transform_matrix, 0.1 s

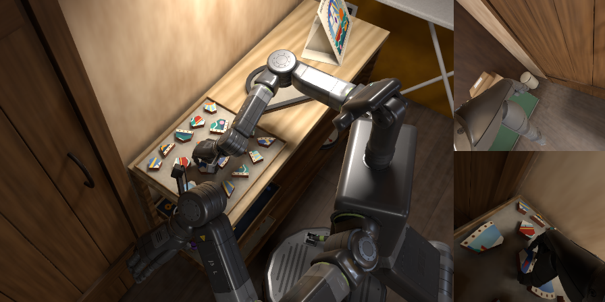R 532 -48 26, 0 0 -100, 97 -23 0, 36, tips 15 10 125, 15 78 126, 6 44 74, -10 40 66, -21 39 60. L 447 398 363, 0 -1 -100, -76 -65 1, 96, tips 15 12 123, 21 -106 124, 4 -106 125, -13 -107 122, -28 -104 102. Base. Camera 189 665 1240, 20 -54 -82, -95 -33 -1
right matrix: 0.226 0.974 -0.001 0.532 0.974 -0.226 0.001 -0.048 0.001 -0.002 -1.000 0.026; gripper: 0.036; thumb: 0.015 0.010 0.125; index: 0.015 0.078 0.126; middle: 0.006 0.044 0.074; ring: -0.010 0.040 0.066; little: -0.021 0.039 0.060
left matrix: 0.645 -0.764 -0.002 0.447 -0.764 -0.645 -0.006 0.398 0.003 0.005 -1.000 0.363; gripper: 0.096; thumb: 0.015 0.012 0.123; index: 0.021 -0.106 0.124; middle: 0.004 -0.106 0.125; ring: -0.013 -0.107 0.122; little: -0.028 -0.104 0.102
base: 0.000 0.000 0.000

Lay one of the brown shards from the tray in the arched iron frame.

right matrix: 0.226 0.974 -0.001 0.532 0.974 -0.226 0.001 -0.048 0.001 -0.001 -1.000 0.032; gripper: 0.020; thumb: 0.015 0.018 0.124; index: 0.016 0.068 0.124; middle: 0.006 0.044 0.072; ring: -0.010 0.040 0.064; little: -0.021 0.039 0.058
left matrix: 0.645 -0.764 -0.002 0.447 -0.764 -0.645 -0.005 0.398 0.003 0.005 -1.000 0.363
